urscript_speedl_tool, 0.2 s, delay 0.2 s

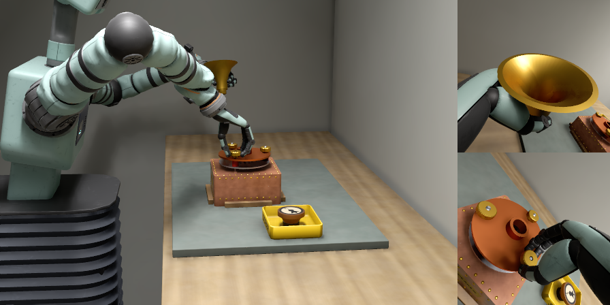R 11 382 1501, 0 100 0, 97 0 22, 19, tips 12 25 104, 20 56 105, 5 57 105. L -23 285 1969, 9 31 -95, -100 0 -9, 27, tips 13 -19 104, 20 -58 105, 5 -60 105. Base. Camera 1363, 0 25 97, 100 1 0

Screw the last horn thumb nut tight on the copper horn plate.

speedl(in_tool([0.002, 0.003, 0.000, -0.03, 0.00, 2.19]), a=5) # right
rq_move(245) # right
set_thumb([0.000, 0.000, 0.000]) # right
set_index([0.000, 0.000, 0.000]) # right
set_middle([0.000, 0.000, 0.000]) # right
speedl(in_tool([-0.001, 0.000, -0.001, 0.00, 0.00, 0.00]), a=5) # left
rq_move(214) # left
set_thumb([0.000, 0.000, 0.000]) # left
set_index([-0.001, 0.005, -0.001]) # left
set_middle([-0.002, -0.003, 0.005]) # left
set_base([0.000, 0.000, 0.00])
